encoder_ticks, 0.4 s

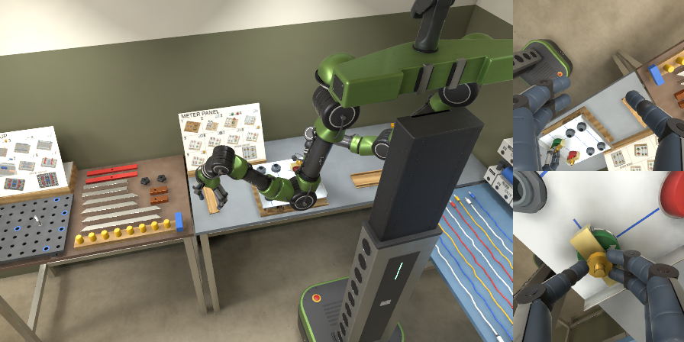R joints -40 22 59 37 -95 71, 416 142 112, 1 -2 -100, 84 -54 1, 19, tips 0 -19 144, 12 17 146, -12 18 146. L joints 86 8 126 24 -100 153, 152 635 379, 0 0 -100, 67 74 0, 64, tips 0 41 145, 12 -40 146, -12 -40 146. Torso joints 836. Base. Camera -834 703 1423, 71 -17 -68, -25 -97 -2
1596,2302,2720,2469,972,2856,19,0,-19,144,12,17,146,-12,18,146,3030,2138,3486,2320,909,3788,64,0,41,145,12,-40,146,-12,-40,146,836,0,0,2048

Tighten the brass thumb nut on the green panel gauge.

1578,2161,2918,2408,1368,3479,4,0,-7,140,12,9,143,-12,10,143,3030,2138,3486,2320,910,3788,64,0,41,145,12,-40,147,-12,-40,146,836,0,0,2048
